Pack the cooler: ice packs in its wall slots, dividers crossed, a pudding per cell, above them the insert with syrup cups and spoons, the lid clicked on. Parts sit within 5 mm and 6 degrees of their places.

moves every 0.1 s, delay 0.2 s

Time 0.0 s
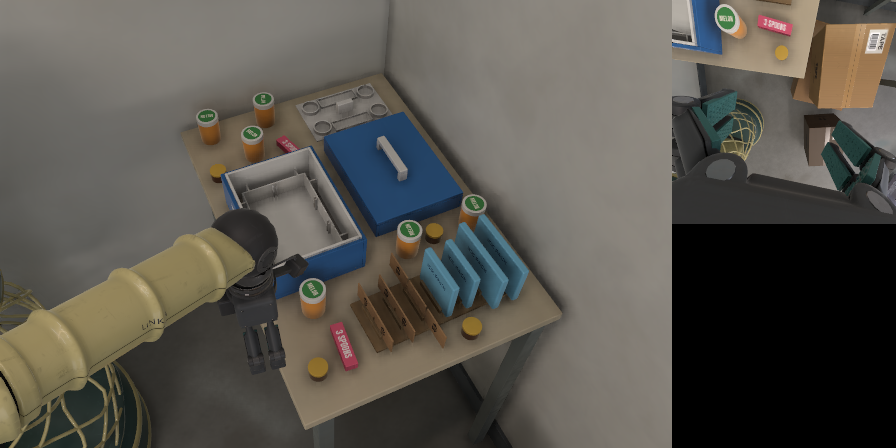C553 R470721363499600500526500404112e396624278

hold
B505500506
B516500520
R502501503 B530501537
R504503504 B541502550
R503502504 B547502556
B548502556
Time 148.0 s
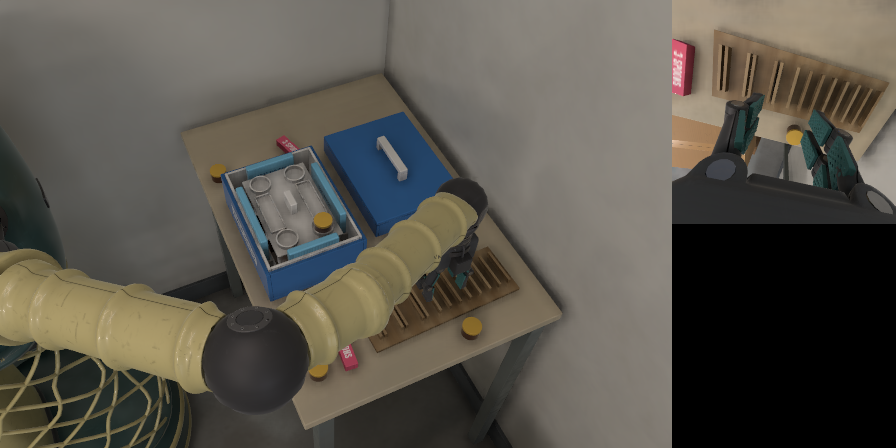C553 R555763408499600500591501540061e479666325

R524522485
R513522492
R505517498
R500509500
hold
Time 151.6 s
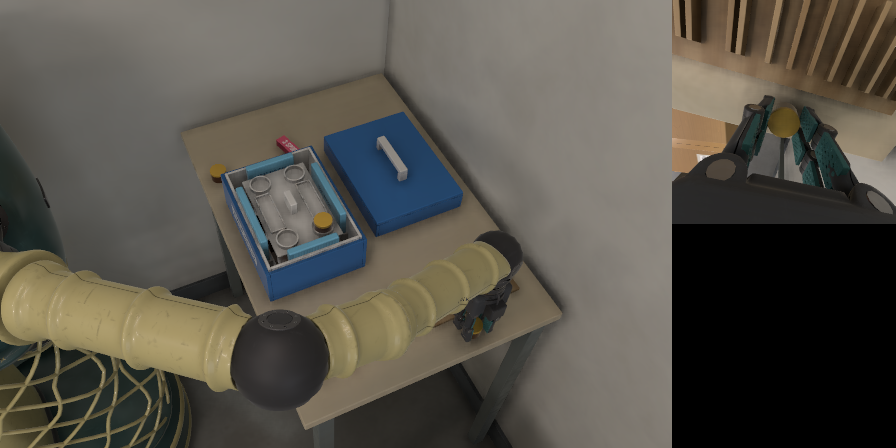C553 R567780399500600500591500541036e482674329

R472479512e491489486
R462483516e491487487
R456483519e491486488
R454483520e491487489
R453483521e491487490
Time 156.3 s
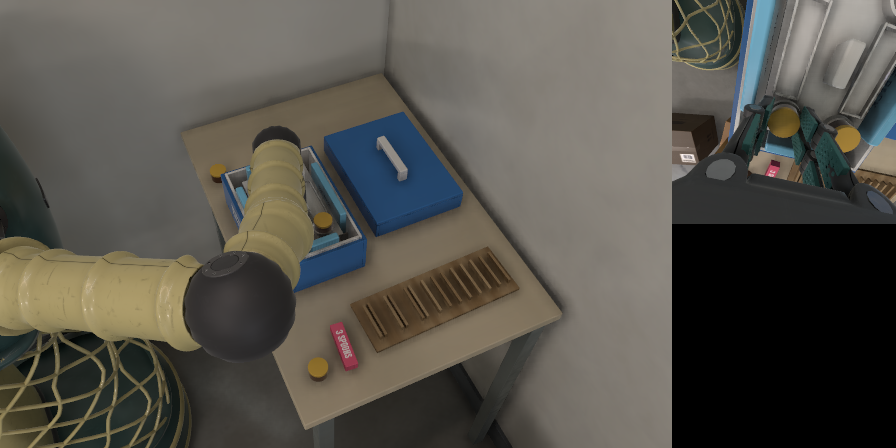C553 R475760440500600500591500540036e475649332

R500501500500500500500
R499493500
R499484500
R500475498
R501469495e490493484
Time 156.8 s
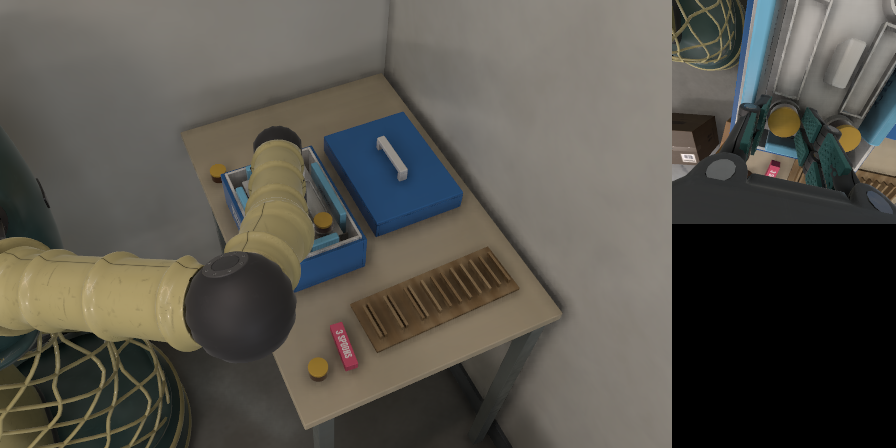C553 R475758439499600500591500540043e474648331

R504476486e490500477
R507494474e490509469
R510509463500500500517e489518462
R513515456e486525455
R513518452e484531454
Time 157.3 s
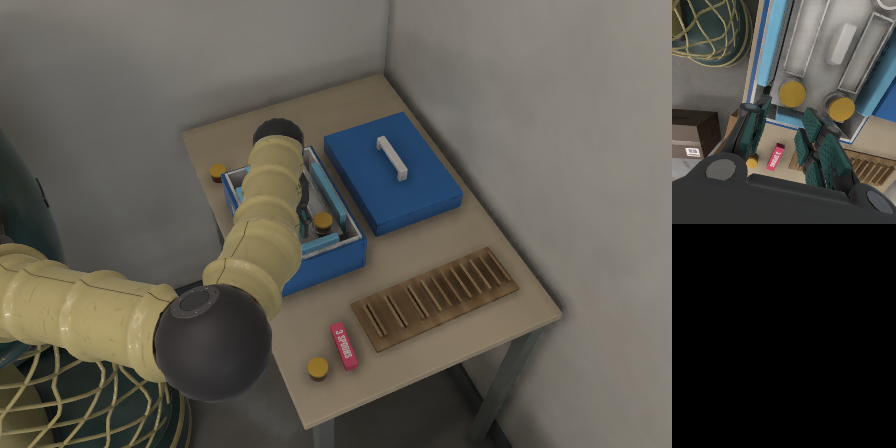C553 R478751428500600501591500540049e468650316

R512519452499500500500e482533453
R513519452e479535454
R513519452e476538455
R513519451e474542458
R514519451e471547458
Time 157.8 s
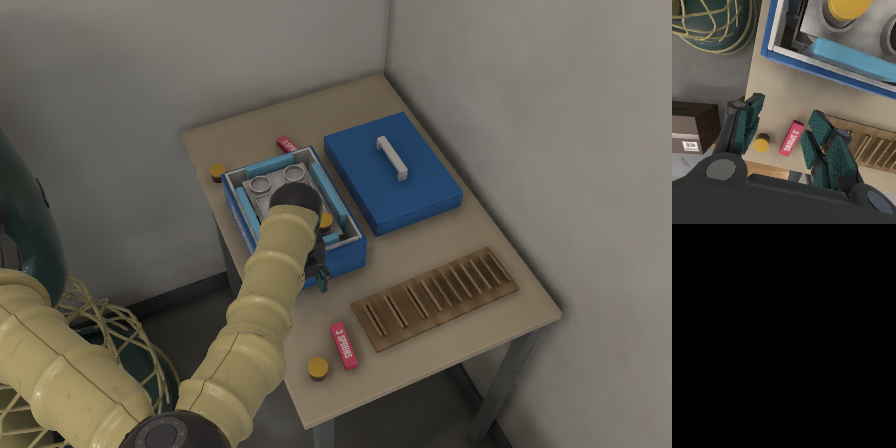C553 R485761402499600501591500541060e456670289

R513519455e471548463
R510519461e473545470
R507518472e482532483
R504518485e492516493
R502514494e498505498
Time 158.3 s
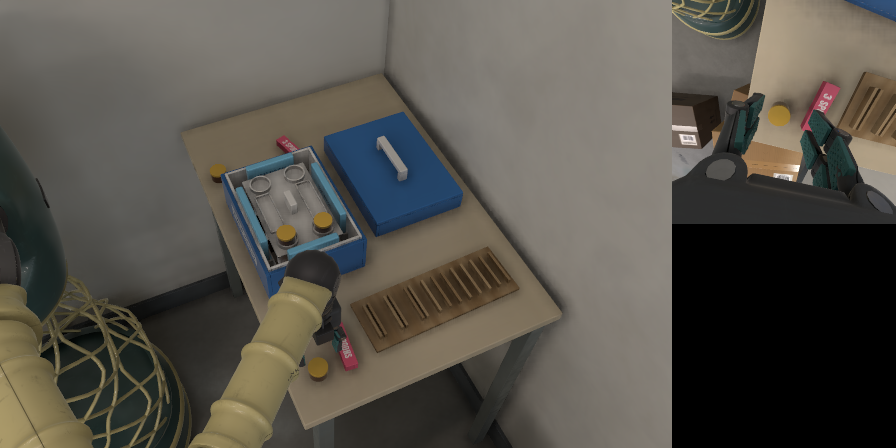C553 R491771379499600501591500541060e441695271

R501506499e501500501
hold
hold
hold
R498505501
R497510502
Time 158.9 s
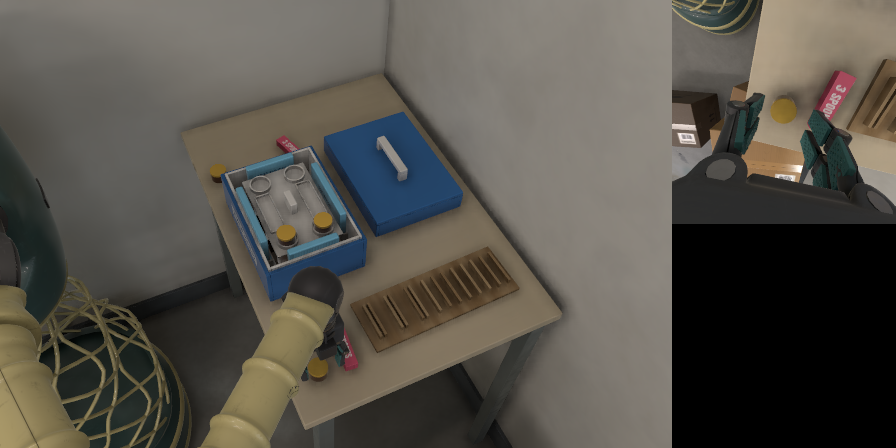C553 R492775377500600500591500541060e441696271

R498514502
R500516501499500499500
R500514501
R499510501500500500500
hold
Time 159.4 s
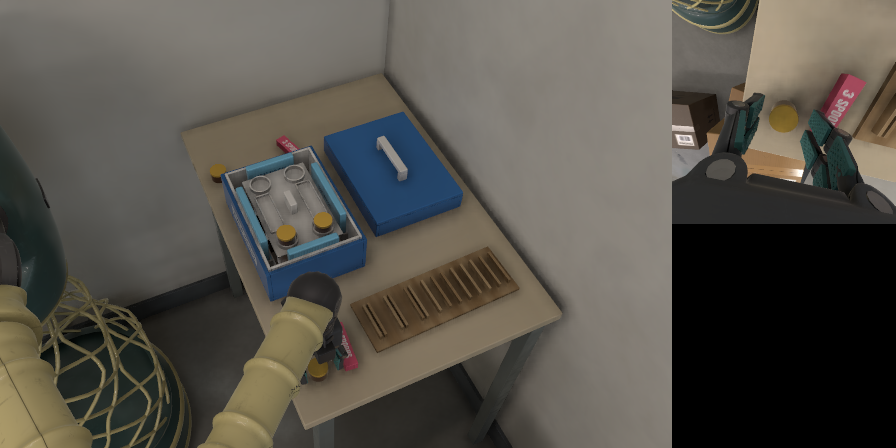C553 R491783378500600499591500541060e443693273

R500501500
R500500500500500500460
R499500500500500500460
R499499500500500500460
R500499500500500500460
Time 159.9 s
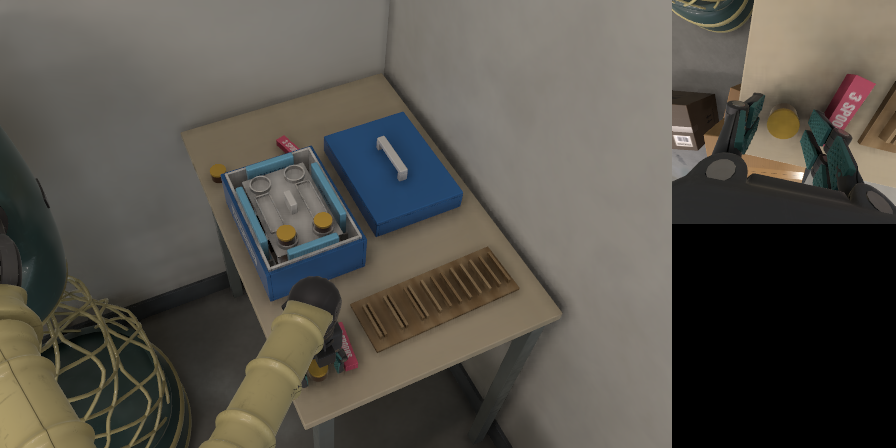C553 R491784378500600499591500541055e444693273

R500500501500500500490
R499500501500500500490
R499499500500500500490
hold
hold
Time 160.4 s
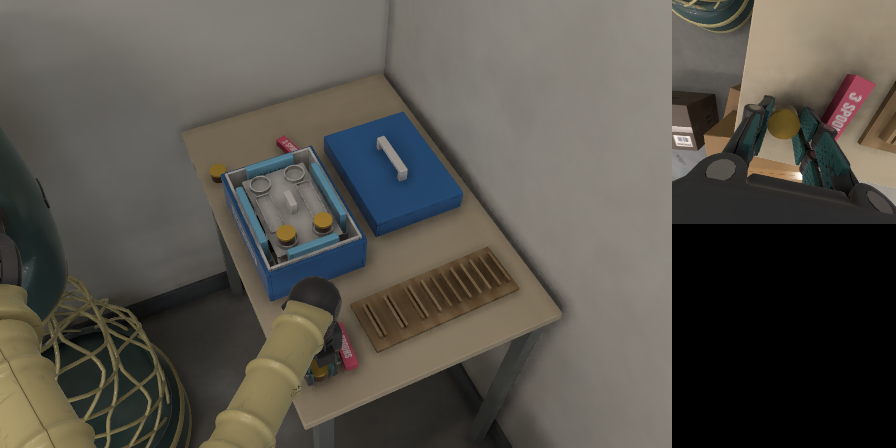C553 R491784378500600500591500541036e443693273

R500500501
hold
hold
hold
R500490500
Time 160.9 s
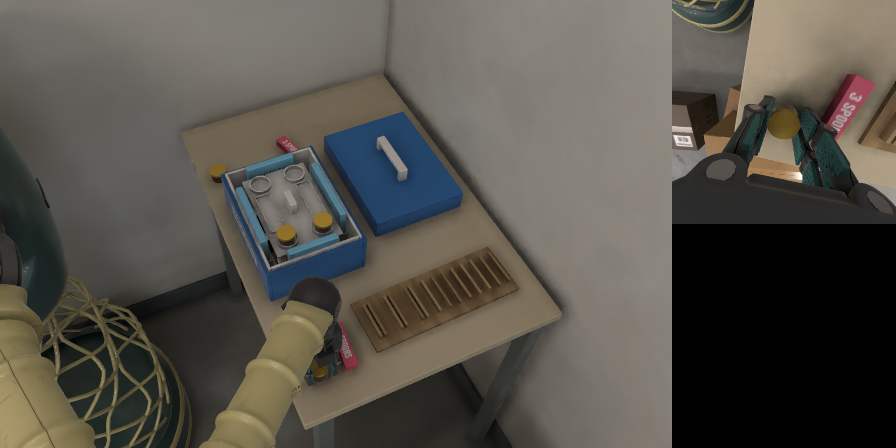C553 R491784378500600500591500541036e444693273

R499478501
R499464501
R499454502
R497451508
R495454516
